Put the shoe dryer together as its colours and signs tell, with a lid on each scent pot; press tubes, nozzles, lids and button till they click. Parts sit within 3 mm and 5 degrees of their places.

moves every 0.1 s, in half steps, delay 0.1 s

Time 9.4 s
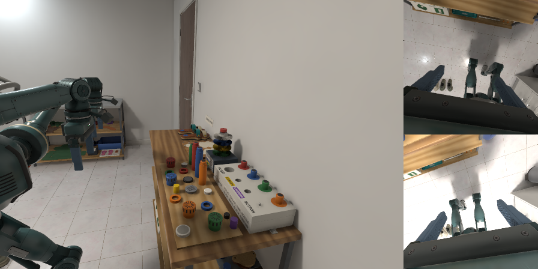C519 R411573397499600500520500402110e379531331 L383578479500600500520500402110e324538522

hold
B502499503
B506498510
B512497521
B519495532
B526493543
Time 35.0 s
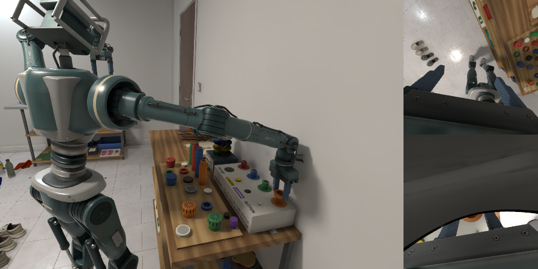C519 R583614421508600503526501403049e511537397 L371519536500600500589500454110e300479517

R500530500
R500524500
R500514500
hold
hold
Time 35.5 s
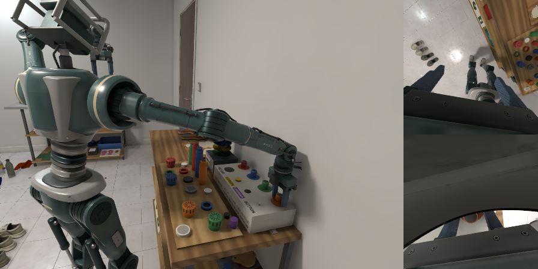C519 R583621421508600503526501403049e511540400 L371519536500600500589500454110e300479517

hold
R500500500500500500515
hold
hold
hold
hold
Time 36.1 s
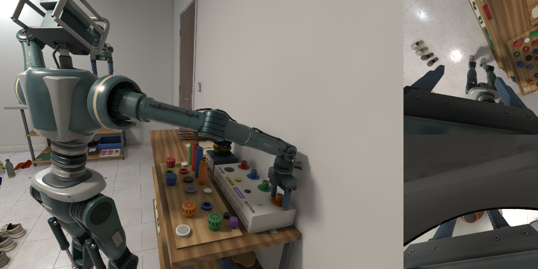C519 R583621421508600503526501404064e511540400 L371519536500600500589500454110e300479517

hold
R496488499
R489464496
R468460487500500502500
R432478476499500504500
R406498468499500506479
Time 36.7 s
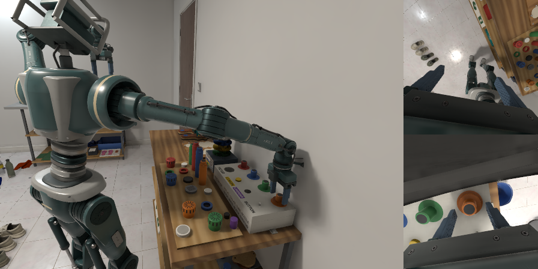C519 R580616420507600503526501403064e510536393 L371519536500600500589500454110e300479517

R396506465
R396510465499500504500e456460426
R396516465499500506500e456464438
R400524467e462470451
R404536468499500506500e471474466
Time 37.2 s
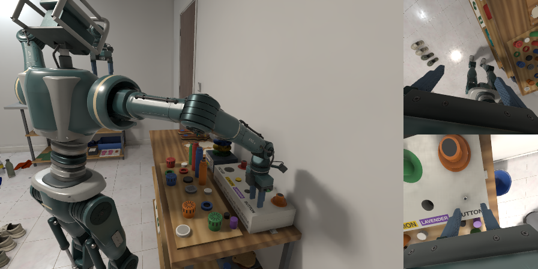C519 R555617411504600502526501404043e499525373 L371519536500600500589500454110e300479517

R421542475e483484482
R449542483501500504500e495496495
R472530490e500500500
R489514496e502504502
hold
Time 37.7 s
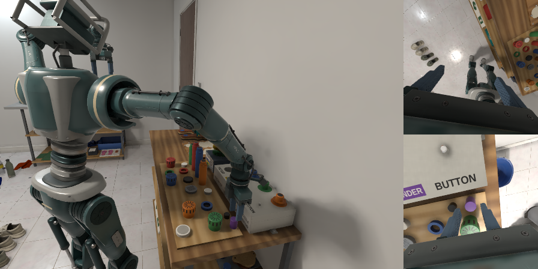C519 R537626405501600502526501403043e495521368 L371519536500600500589500454110e300479517

hold
R500500500
R500508502
R500520502
R502526502
R502524500
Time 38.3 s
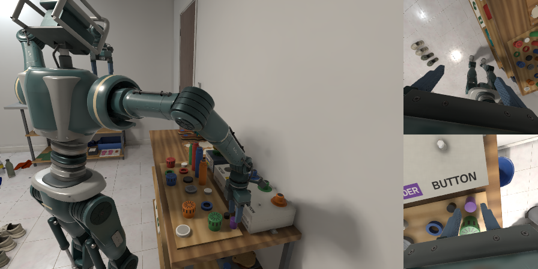C519 R537629405500600502526502403043e496522369 L371519536500600500589500454110e300479517

R500516500
hold
R500502500
hold
R500500500500502498472
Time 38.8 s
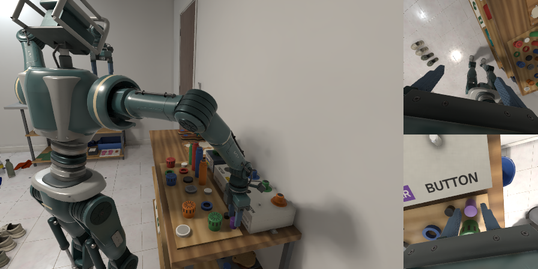C519 R537632405500600502526501403043e498523371 L371519536500600500589500454110e300479517

hold
R500498500500500500500
hold
hold
hold
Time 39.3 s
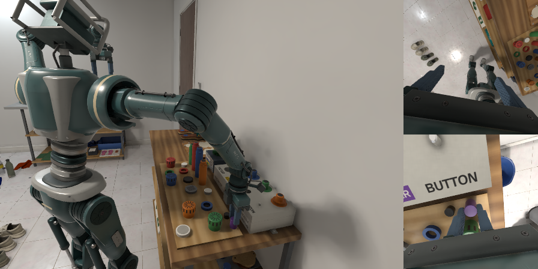C519 R537632405501600502525501403026e497523371 L371519536500600500589500454110e300479517

R500488500
R502464502
R505436507
R508414515
R517412532
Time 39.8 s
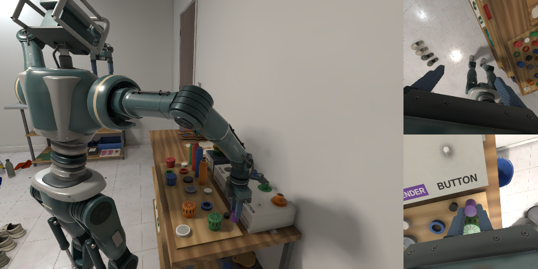C519 R538623406501600502526501403026e495520368 L371519536500600500589500454110e300479517

R533428556
R546454576
R552480587
R552496591
R552502589
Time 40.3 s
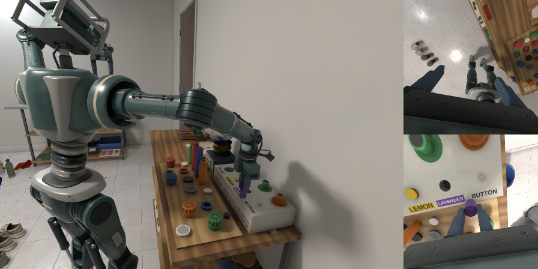C519 R548609423500600502526501403026e498522372 L371519536500600500589500454110e300479517

R544506574
R528512550
R517514530
R508514511
R502512502
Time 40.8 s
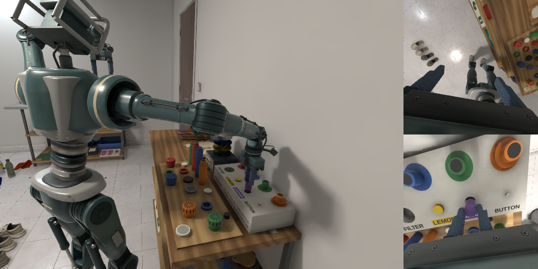C519 R556612438501600502526501403026e507531385 L371519536500600500589500454110e300479517

hold
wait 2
R500500498
R498504500
R498508500
R498510500
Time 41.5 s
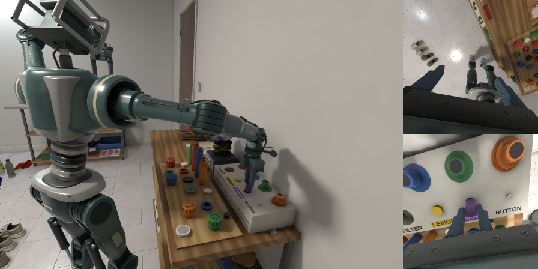C519 R556613438501600502526502403026e507531386 L371519536500600500589500454110e300479517

R500512500
R500512500
R500510500
R500510500
R500510500
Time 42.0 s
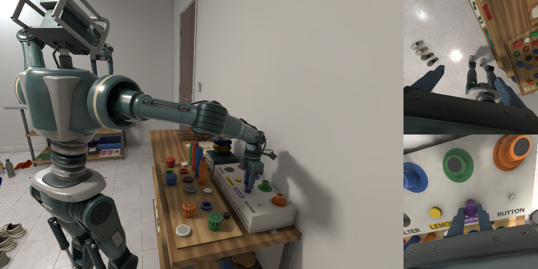C519 R556616438501600502526501403026e508532387 L371519536500600500589500454110e300479517

R500512500
R500512500
R500512500
R500510500
R500510500
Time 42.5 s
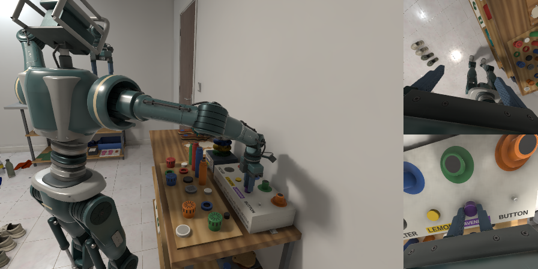C519 R556619438501600502526502403026e508533388 L371519536500600500589500454110e300479517

R500510500
R500510500
R500508500
hold
hold
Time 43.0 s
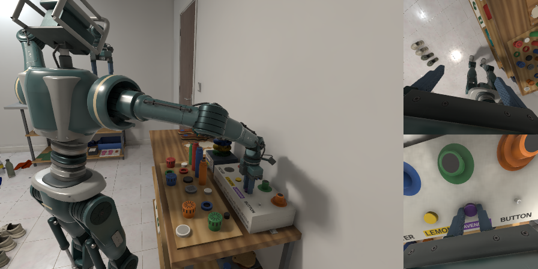C519 R556622438501600502526501403026e508534389 L371519536500600500589500454110e300479517

hold
R500500500500500500515
hold
hold
hold
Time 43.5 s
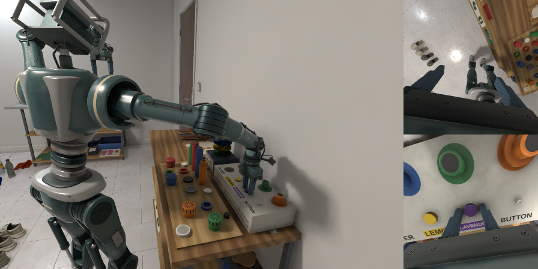C519 R556622438501600502526502403041e508534389 L371519536500600500589500454110e300479517

R494492499500500500524
R481478497
R457474494500500498500
R430484490501500496500
R413500489501500496500
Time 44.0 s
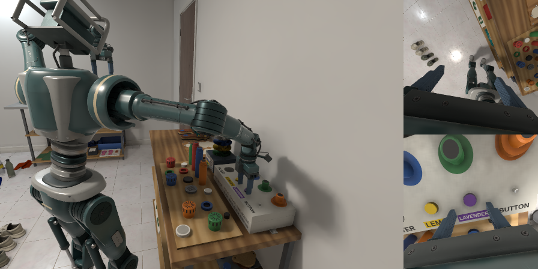C519 R549618437502600502526501403065e507531385 L371519536500600500589500454110e300479517

R409514487501500496500e478478461
R409526489e481486470
R411536489502500498500
R415546488500500498500
R422550490502500498500
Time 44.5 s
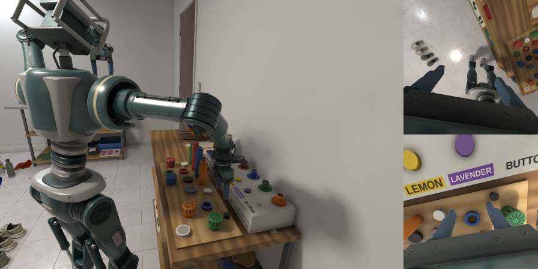C519 R526624434505600503526501403065e501525376 L371519536500600500589500454110e300479517

R434546494502500498500
R453532495
R471520496
R490508498
hold
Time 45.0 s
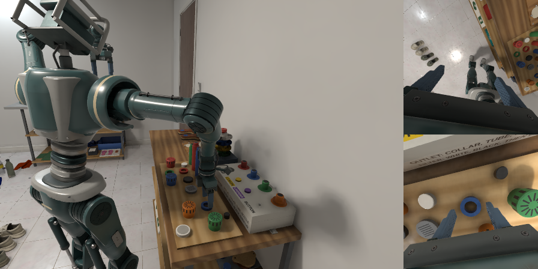C519 R513633432507600503525501403065e502526377 L371519536500600500589500454110e300479517

R500500500
hold
R500508500
R500520500
R500528500
R500528500
R500520500500500498500
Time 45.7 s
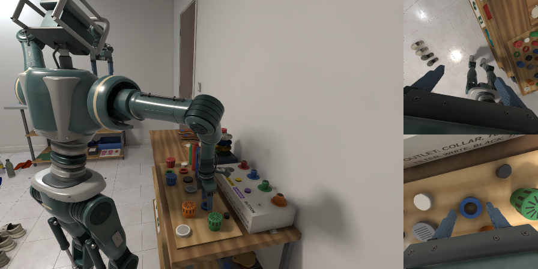C519 R513636432506600503526501403065e503527379 L371519536500600500589500454110e300479517

hold
hold
hold
R500500500500500500472
hold
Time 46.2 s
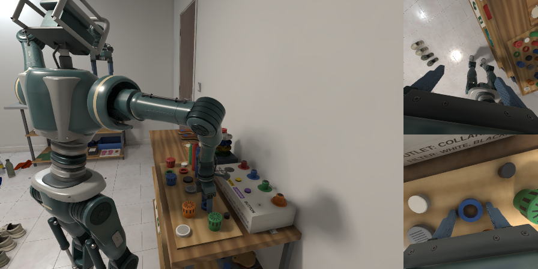C519 R513639432507600503526501403065e504529380 L371519536500600500589500454110e300479517

hold
hold
hold
hold
R502486502
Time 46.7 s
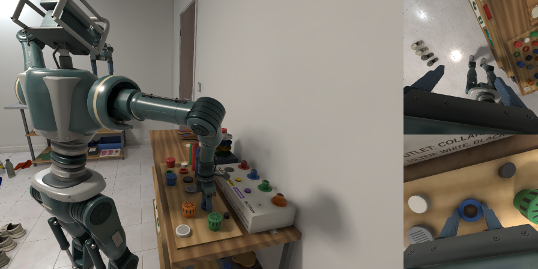C519 R513639432507600503526501403048e504529380 L371519536500600500589500454110e300479517

R507460503
R520438511
R538424525
R559426540
R574438548
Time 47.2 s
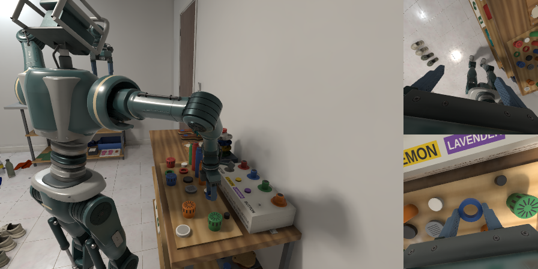C519 R518625436507600503526501403048e502525377 L371519536500600500589500454110e300479517

R581452553
R585460556
R588466558500500500500
R590472557
R590474557
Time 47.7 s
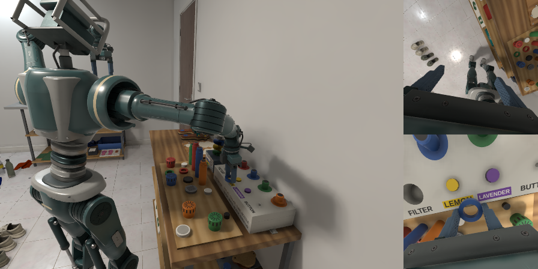C519 R540614450507600503526501403048e506530384 L371519536500600500589500454110e300479517

R590476557e527526573
R590480557e522524582
R592484559
R576496549
R556504534
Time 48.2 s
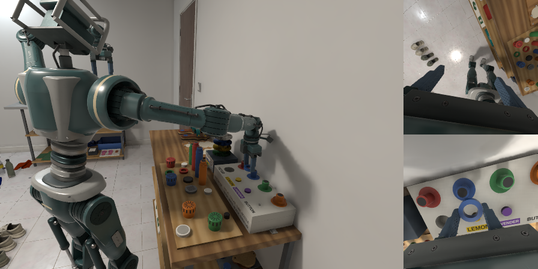C519 R564608465506600504526502403048e513538405 L371519536500600500589500454110e300479517

R533510519
R515512508
R504512501
hold
hold
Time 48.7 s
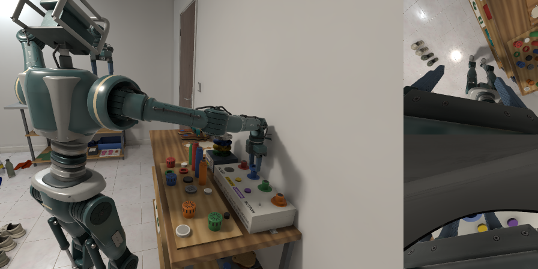C519 R570611469507600503526501403048e513541416 L371519536500600500589500454110e300479517

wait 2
R500502498
R500508498
R500518500
R500526500
R500532500
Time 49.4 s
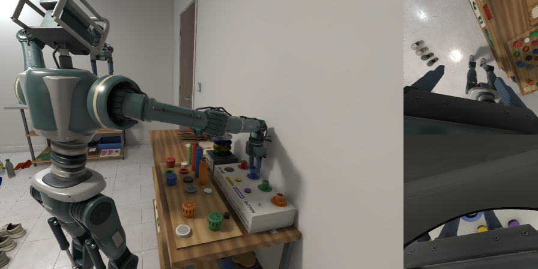C519 R570613469507600503526501403048e513542416 L371519536500600500589500454110e300479517

R500534500
R500530500
R500524500
hold
R500504500
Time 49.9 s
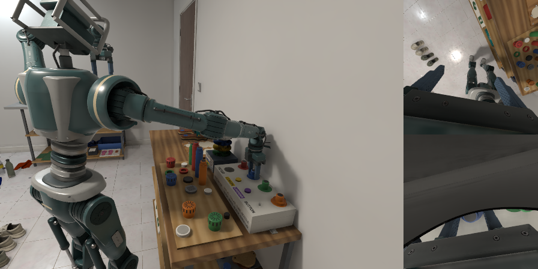C519 R570621469507600503526501403048e513545418 L371519536500600500589500454110e300479517

R500500500
hold
R500500500500500500516
hold
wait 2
R500496500
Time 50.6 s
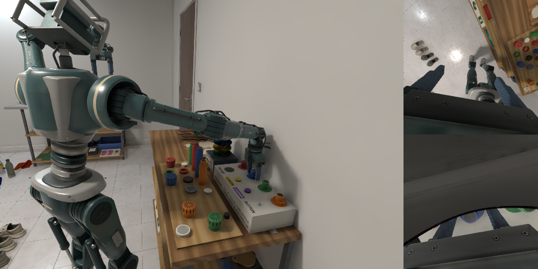C519 R570621469507600503526501403064e513546418 L371519536500600500589500454110e300479517

R498476500
R492454501500498500500
R472440504500492500500
R451440507500484500490
R429456509500476500500
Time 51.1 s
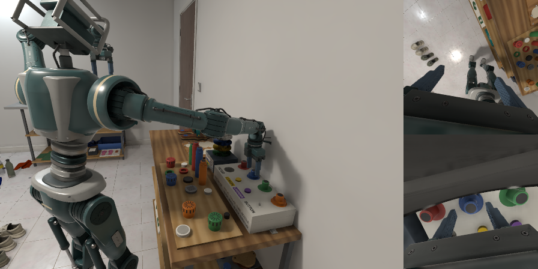C519 R567613469507600504528501404064e513542414 L371519536500600500589500454110e300479517

R411474511500470502500
R401486515500466502500
R397490515500466500500
R397492515500468500500
R399492515498472502500
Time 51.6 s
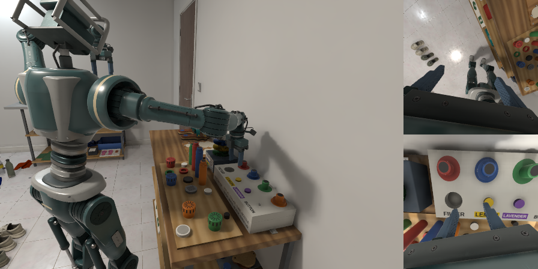C519 R544605472507600505553501415054e512537401 L371519536500600500589500454110e300479517

R401492515498470502500
R405492514500468502500e501488496
R413496513500468502500e500492500
R425500511500472502500
R437504510500476500500
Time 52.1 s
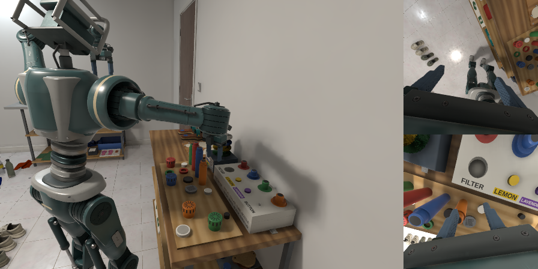C519 R519603476505600507574501433054e512535399 L371519536500600500589500454110e300479517

R453502509500484500500
R474502504500492502500
R490502501
hold
R500500500
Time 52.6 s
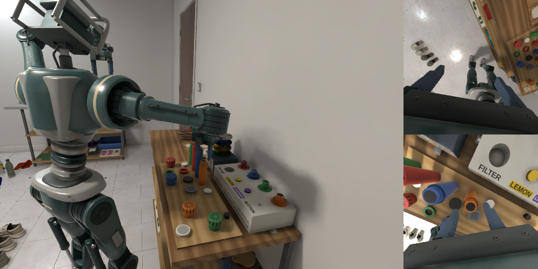C519 R508604478504600507582501443054e512536400 L371519536500600500589500454110e300479517

R500502500
R500516500
R500530500498500500500
R500540500
R500542500
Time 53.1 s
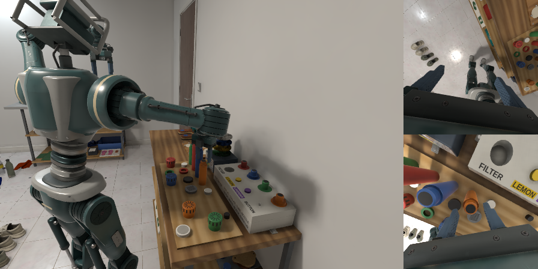C519 R508608478503600507582501443054e512537401 L371519536500600500589500454110e300479517

R500542500
R500540500
R500536500
R500530500
R500516500
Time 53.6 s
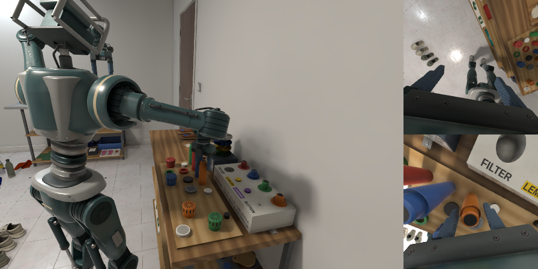C519 R508618478503600506582501443054e512540403 L371519536500600500589500454110e300479517

hold
R500500500
R500500500500500500472
hold
hold
hold
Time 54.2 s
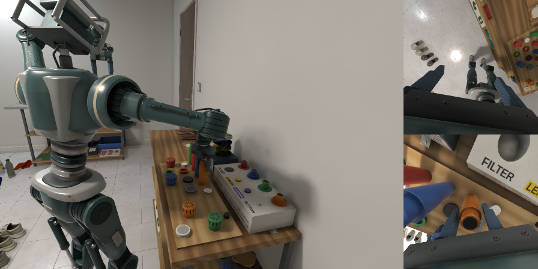C519 R508620478503600507582501443044e512541403 L371519536500600500589500454110e300479517

hold
hold
R500496500
R502472500
R507442495
R525422480500506500500
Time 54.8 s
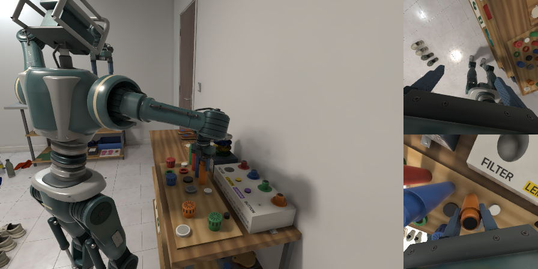C519 R508618478503600507582501443038e512540403 L371519536500600500589500454110e300479517

R545418465500514500500
R567430449500520500500
R582450437500524500500
R589466432500524500500
R589474432500524500500
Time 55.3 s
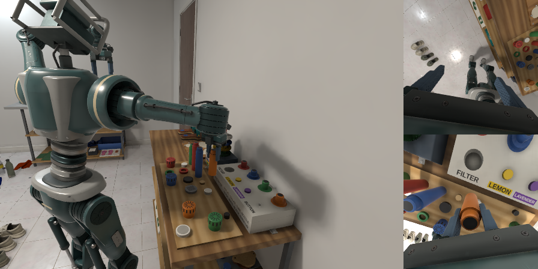C519 R522600468504600506574501433038e509533391 L371519536500600500589500454110e300479517

R591480430500524500500
R593484429500524498500
R591486432500524498500
R591484432500524500500
R591484430500524500500
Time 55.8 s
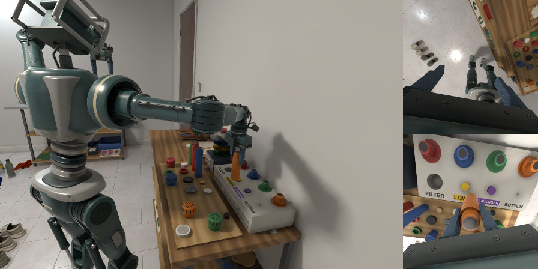C519 R546594449506600506557502418038e505528382 L371519536500600500589500454110e300479517

R591484430500524498500
R591486430498522498500
R589486432498520500500
R582490439500520500500
R569496449500522498500
